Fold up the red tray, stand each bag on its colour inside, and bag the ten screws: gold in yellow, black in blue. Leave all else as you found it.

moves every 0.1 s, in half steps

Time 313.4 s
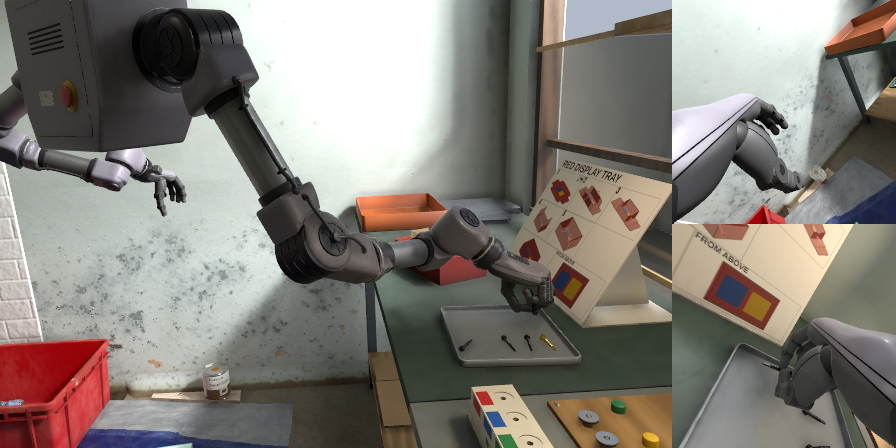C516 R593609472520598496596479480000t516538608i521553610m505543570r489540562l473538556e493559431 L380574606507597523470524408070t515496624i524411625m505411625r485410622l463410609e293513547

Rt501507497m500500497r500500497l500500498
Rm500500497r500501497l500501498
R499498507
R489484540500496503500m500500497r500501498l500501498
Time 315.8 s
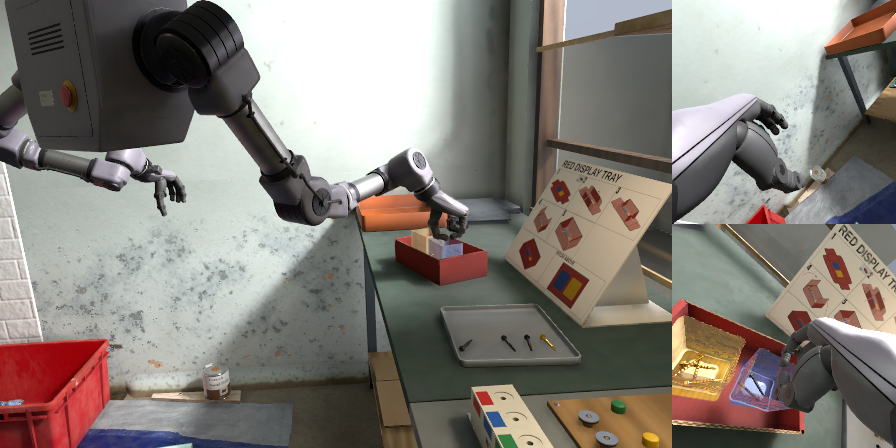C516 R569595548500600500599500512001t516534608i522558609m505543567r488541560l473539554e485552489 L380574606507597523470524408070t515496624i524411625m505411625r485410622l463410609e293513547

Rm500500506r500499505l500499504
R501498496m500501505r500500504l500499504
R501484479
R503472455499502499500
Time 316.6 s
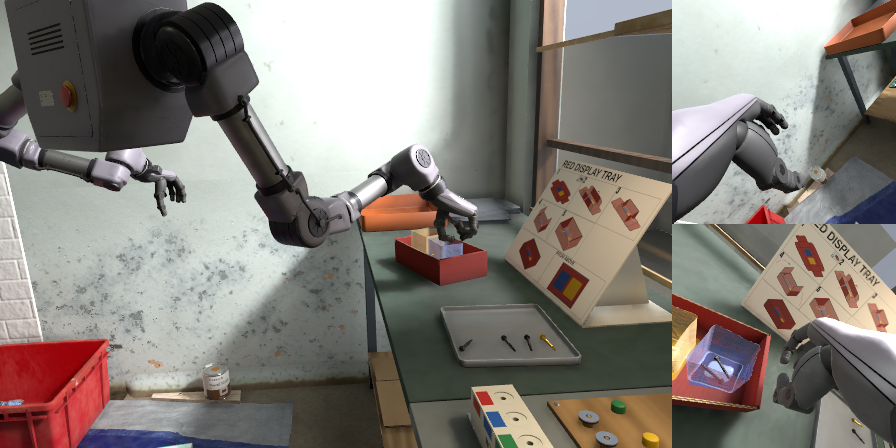C516 R570591527502600501599498510005t515532608i522561609m505544574r489540566l473538559e484560472 L380574606508597523470524408070t515496624i524411625m505411625r485410622l463410609e293513547

R508510392500506497500
R508516392499506496500
R506524394
R506528394500504497500
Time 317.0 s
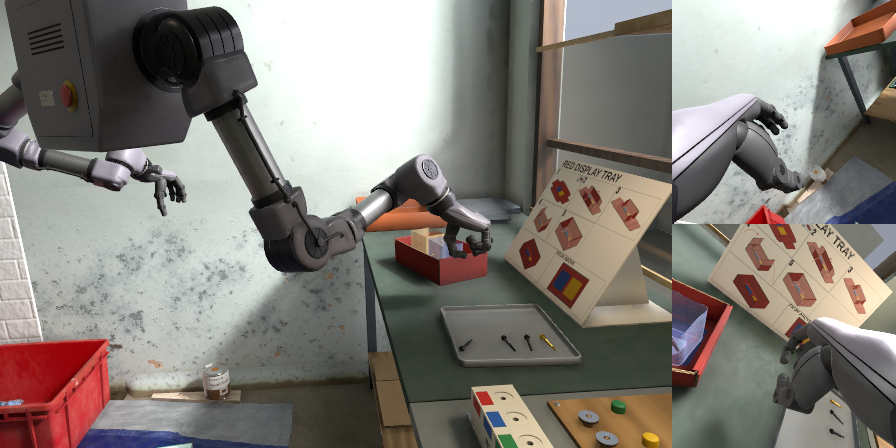C516 R572594505505600500600495506005t515532608i522561609m505544574r489540566l473538559e485564450 L380574606508597523470524408070t515496624i524411625m505411625r485410622l463410609e293513547

R506528394500506497500
R508526395500506497500
R506528397500504497500
R506528394500504497500
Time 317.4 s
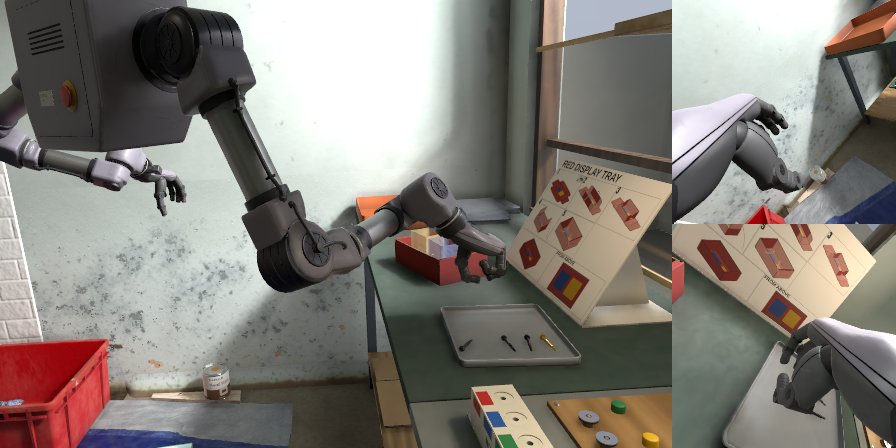C516 R573599483507600500600493502005t515532608i522561609m505544574r489540566l473538559e486561425 L380574606508597523470524408070t515496624i524411625m505411625r485410622l463410609e293513547

R506528397500506497500
R508528395500506497500
R506528397500506497500
R506526400499504496500
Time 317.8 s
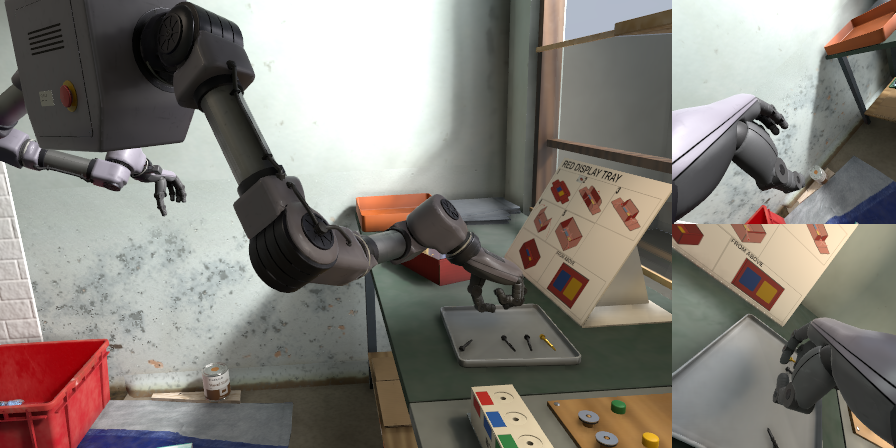C516 R575605461509600500600491498005t515532608i522561609m505544574r489540566l473538559e488550403 L380574606508597523470524408070t515496624i524411625m505411625r485410622l463410609e293513547

R504516439500502497500
R501506476
hold
hold
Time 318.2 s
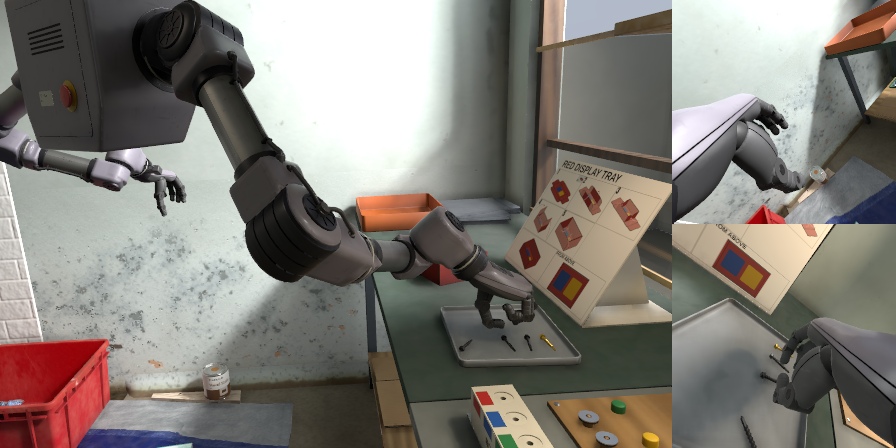C516 R575607453510599500599490498005t515532608i522561609m505544574r489540566l473538559e489544396 L380574606507597523470524408070t515496624i524411625m505411625r485410622l463410609e293513547

R500524503500498500500
R497544506500494500500
R496544507
R499530504
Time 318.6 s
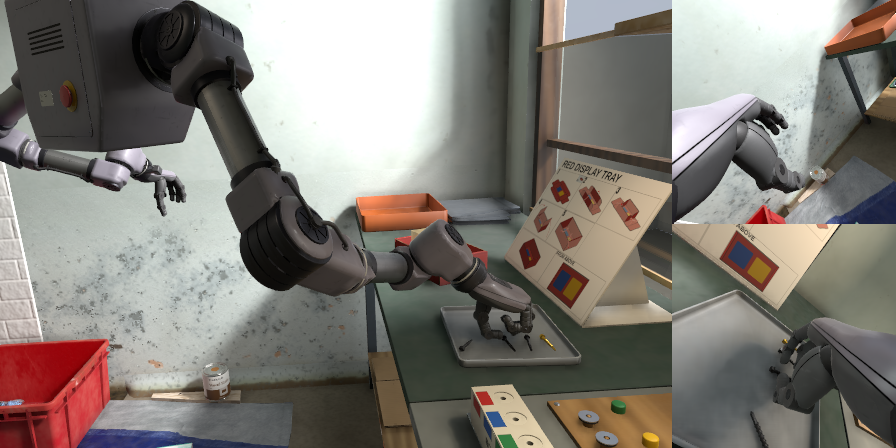C516 R575614454510599500599490500005t516532608i522561609m505544574r489540566l473538559e486549400 L380574606507597523470524408070t515496624i524411625m505411625r485410622l463410609e293513547

R501516501
hold
hold
Rt500501500i500498500
Rt500504500i500495500
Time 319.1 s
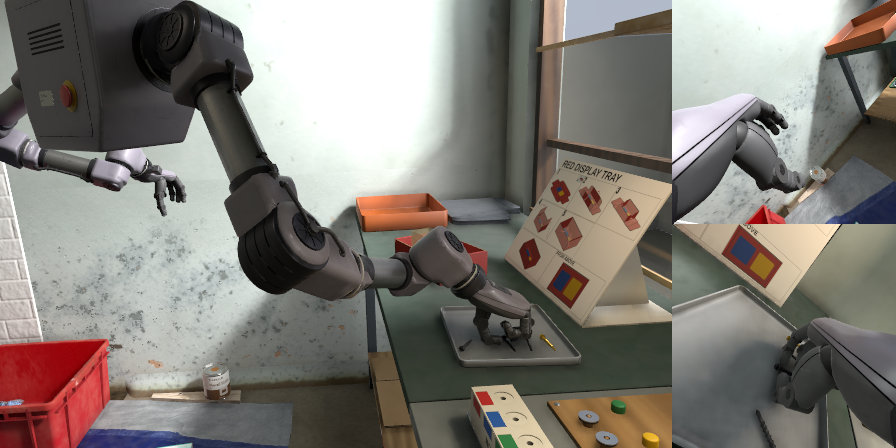C516 R575616454510599500599490500005t516533608i522560609m505544574r489540566l473538559e485550401 L380574606507597523470524408070t515496624i524411625m505411625r485410622l463410609e293513547

hold
Rt500504500i500495500
Ri500495500
Rt500503500i500495500
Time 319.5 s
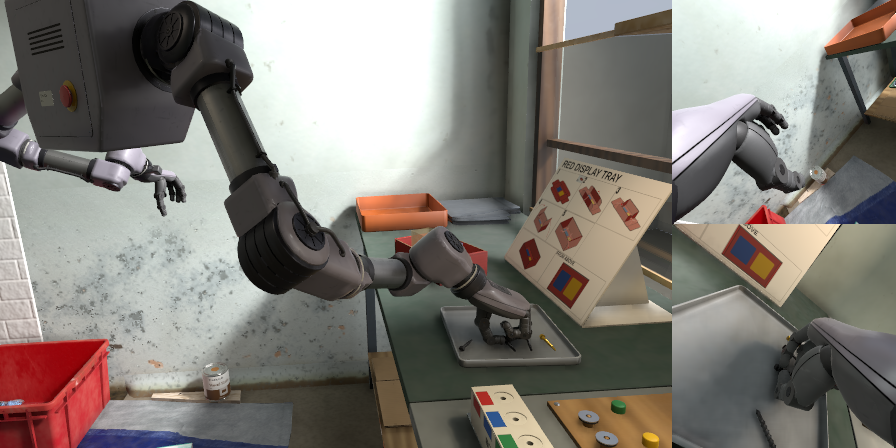C516 R575616454510599500599490500000t516537608i522555610m505544574r489540566l473538559e485550401 L380574606507597523470524408070t515496624i524411625m505411625r485410622l463410609e293513547

Rt500503500i500498500
Rt500500499i500499498
Rt501503498i500496497m500500498r500500498l500500498
Rm500500497r500500497
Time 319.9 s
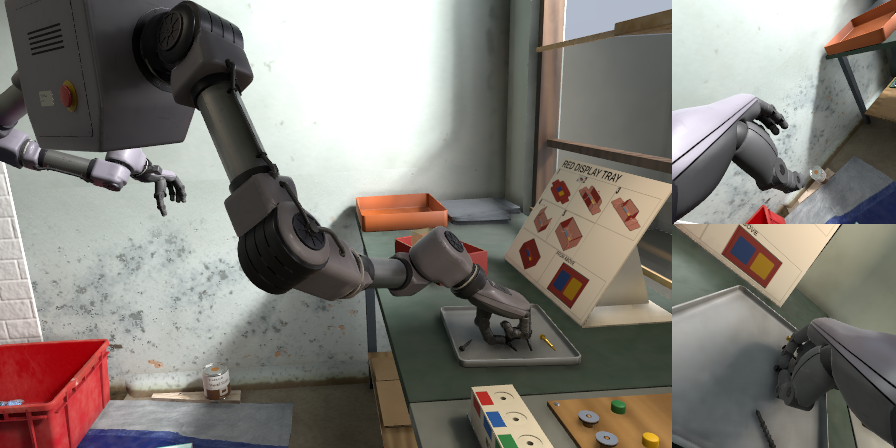C516 R575616454510599500599490500000t515537608i521552609m505544574r489540566l473538559e485550401 L380574606507597523470524408070t515496624i524411625m505411625r485410622l463410609e293513547

Ri500497499m500500497r500500497l500500497
R500492500t501504498i500496498m500500497r500500497
R499482499t501505498i500495498m500500497r500500497l500500498
R500468500t501505498i500494497m500500497r500500497l500500498
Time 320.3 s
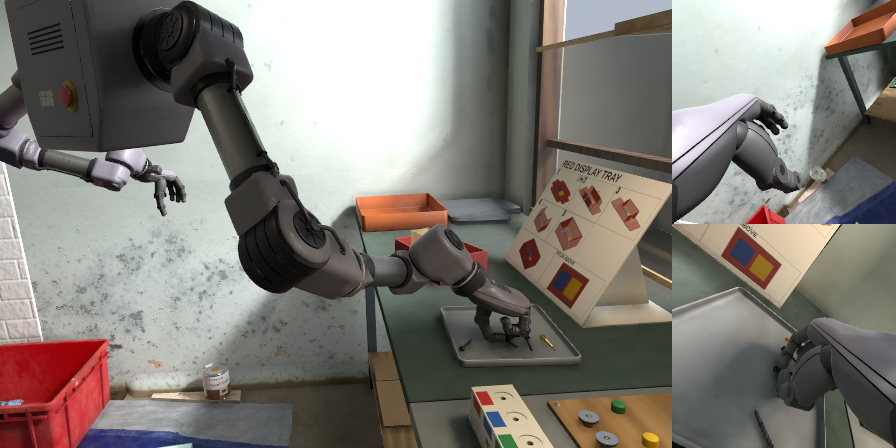C516 R575614454510599500599490500000t515538607i521552609m505544569r489540562l473538556e486549400 L380574606507597523470524408070t515496624i524411625m505411625r485410622l463410609e293513547

R500460500t501506498m500500497r500500497l500500498
R501470501i499494496m500500497r500501497l500501498
Rm500500497l500501498
hold
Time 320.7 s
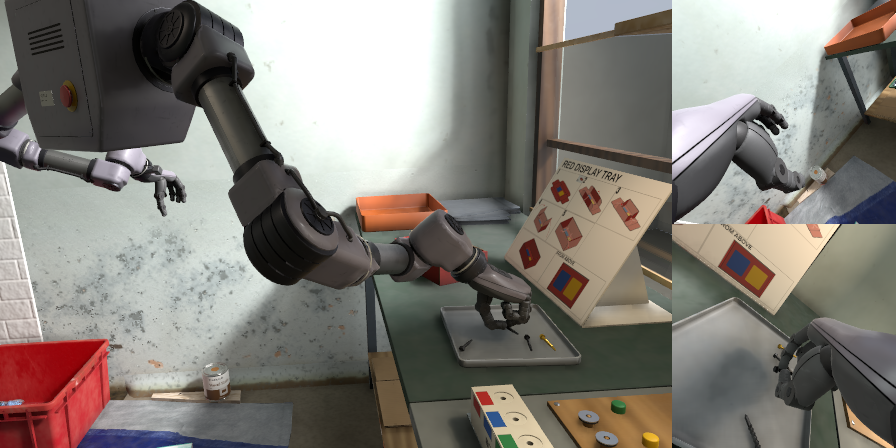C516 R575609454510599500599490500000t515538608i521552610m505544566r488541558l473539553e488545397 L380574606508597523470524408070t515496624i524411625m505411625r485410622l463410609e293513547

Rm500501498r500501498l500501498
R499498507
R497486542499498501500
R493474583500496503500
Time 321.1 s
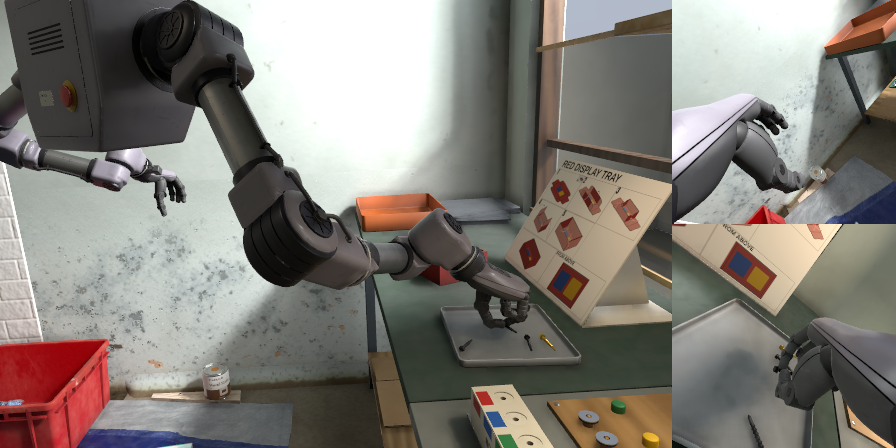C516 R574608457510599500599490501000t515538608i521552610m505545564r488542556l472540551e488547399 L380574606507597523470524408070t515496624i524411625m505411625r485410622l463410609e293513547

R489466610500496503500
R488466612500496503500
R488466609499496504500
R489466608499496504500
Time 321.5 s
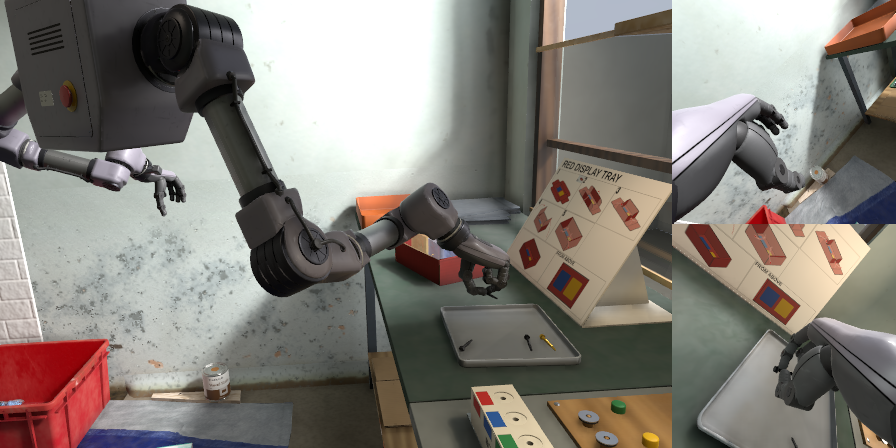C516 R572601480508600500600492504000t515538608i521552610m505545564r488542556l472540551e486560420 L380574606507597523470524408070t515496624i524411625m505411625r485410622l463410609e293513547

R491466609500496503500
R489466608500496503500
R491468606500496503500
R491468609500496503500
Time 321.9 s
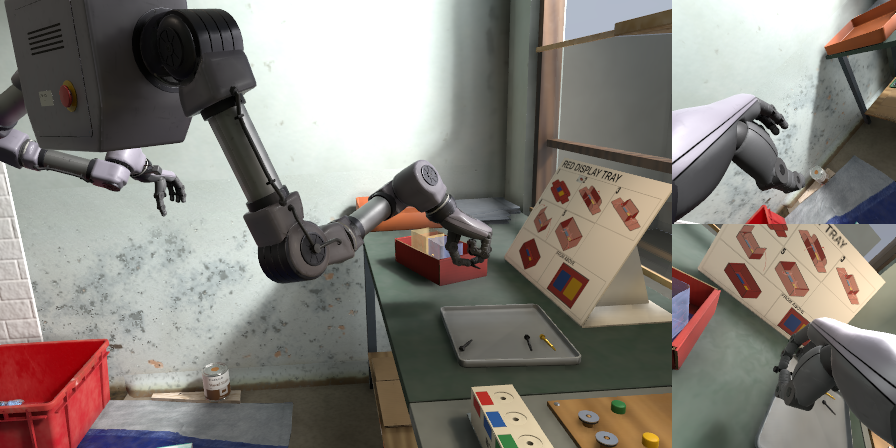C516 R570595499506600500600494506000t515538608i521552610m505545564r488542556l472540551e484565446 L380574606507597523470524408070t515496624i524411625m505411625r485410622l463410609e293513547

R491476609501496504500
R489484610501496504500
R488492612500496503500
R488498615500496503500
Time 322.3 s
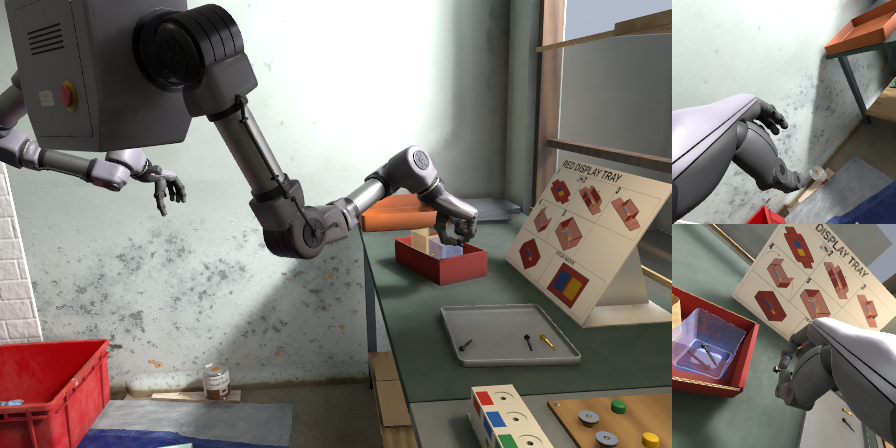C516 R568590525503600500600497509000t515538608i521552610m505545564r488542556l472540551e482562470 L380574606507597523470524408070t515496624i524411625m505411625r485410622l463410609e293513547

R489502613500496503500
R489506608500496503500t501505498i500495497m500500499r500501500
R492516585500496503500t500502499i500498499
R495526557t500499500i500501500m500500501r500499500
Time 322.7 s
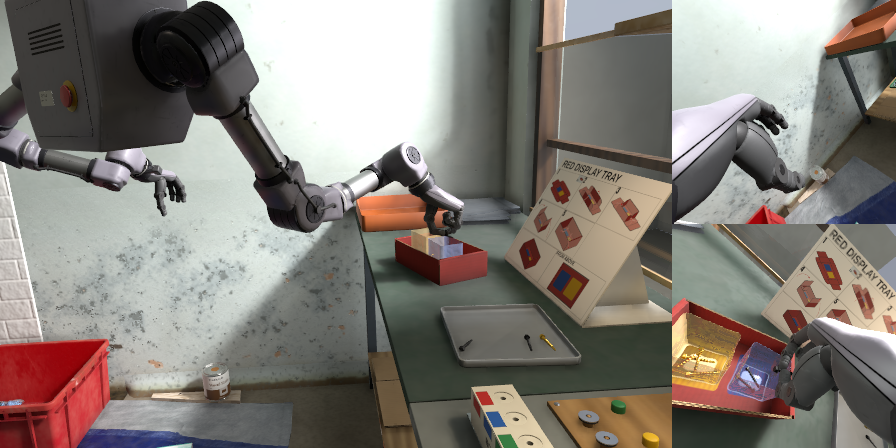C516 R566591547500600500599500512000t515538608i521552610m505545563r488543556l472540551e482554488 L380574606507597523470524408070t515496624i524411625m505411625r485410622l463410609e293513547

R497524523m500500501r500499500
R499516507t500499500i500501500
R500506500t500498500i500502500
Rt500496500i500506500m500499504r500499504l500499503
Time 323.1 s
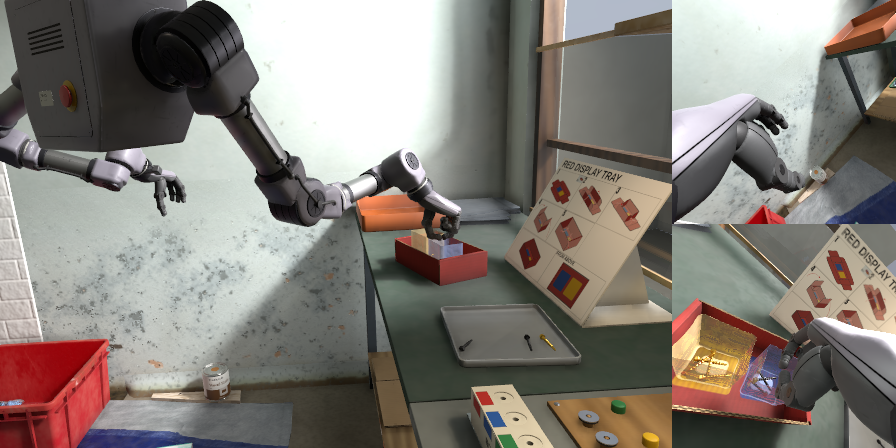C516 R565595550500600500599500512000t515537608i521553610m505545564r488542556l472540551e483552490 L380574606507597523470524408070t515496624i524411625m505411625r485410622l463410609e293513547

Rt501494500i501508500m500500506r500499505l500498505
Rt500496500m500500506r500499507l501498505
Rm500500505r500499506l500499505
Rm500499504
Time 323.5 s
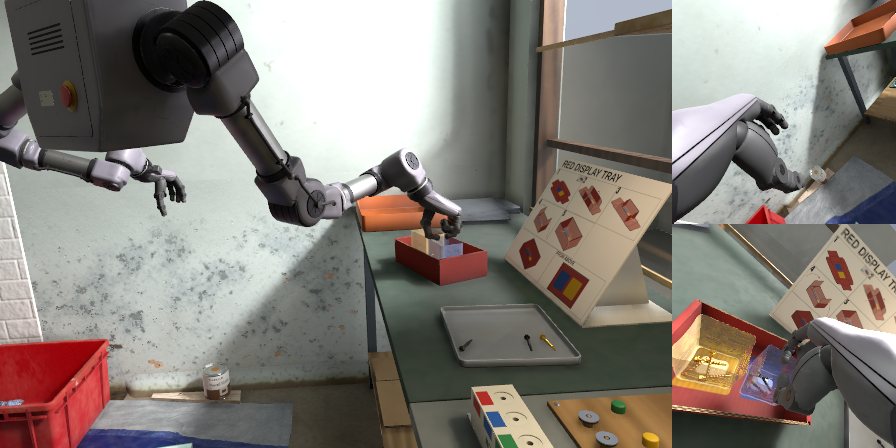C516 R565595550500600500599500512006t515532608i522561610m505544571r489540563l473537557e483552490 L380574606507597523470524408070t515496624i524411625m505411625r485410622l463410609e293513547

Rm500499503r500500502
Rr500500501l500500501
R498488484500504500500m500500501
R497474460500510503500
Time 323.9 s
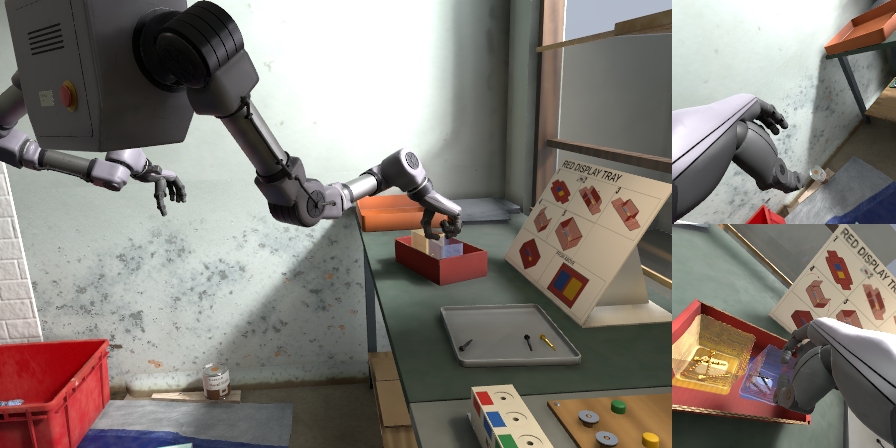C516 R565595550500600500599500512006t515531608i522561610m505543574r489540565l473537559e482553489 L380574606507597523470524408070t515496624i524411625m505411625r485410622l463410609e293513547

R494476429501518504500
R492486400501528504500
R489496386500532506500
R489500383500532506500
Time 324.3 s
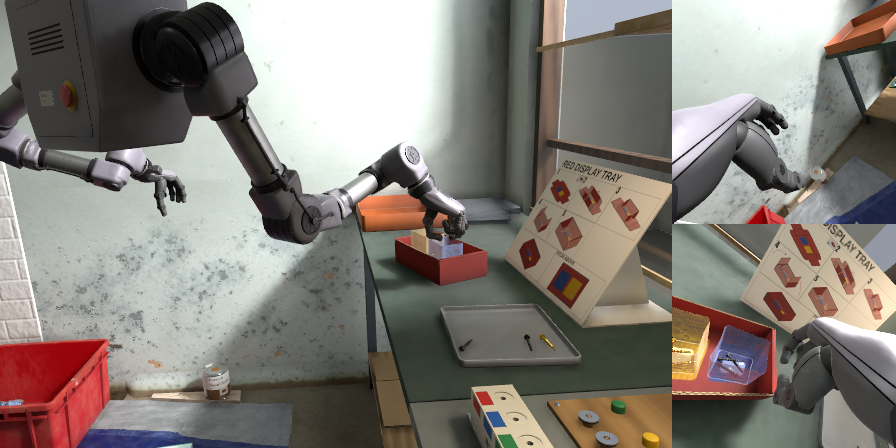C516 R563590531497600502600503494006t515531608i522561610m505543574r489540566l473537559e481559478 L380574606507597523470524408070t515496624i524411625m505411625r485410622l463410609e293513547

R491506384500532506500
R491514384501532507500
R491520387501532507500
R491526390500530506500
